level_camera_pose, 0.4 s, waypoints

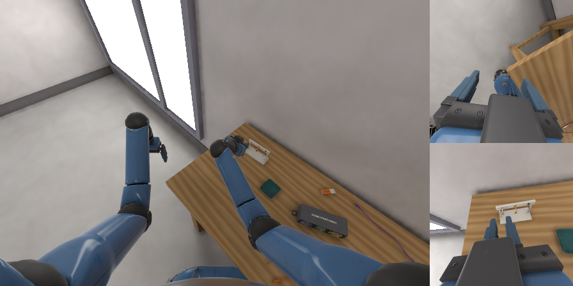R 139 692 558, 54 59 60, 74 0 -67, 21. L -272 686 471, 0 100 0, 100 0 0, 94. Base. Camera 826, 0 77 63, 100 0 0
R535673390554559560574500433021 L432671368500600500600500500094 B500500500

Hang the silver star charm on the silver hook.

R527666381551565556574500433021
